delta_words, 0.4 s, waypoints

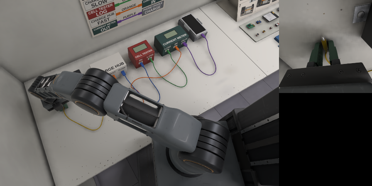R -373 781 303, 0 100 0, 86 -1 51, 18. Base. Camera 793, -1 90 43, 100 1 0

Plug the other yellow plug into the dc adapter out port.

R down 2 tipaway 0 close 18 B500500500
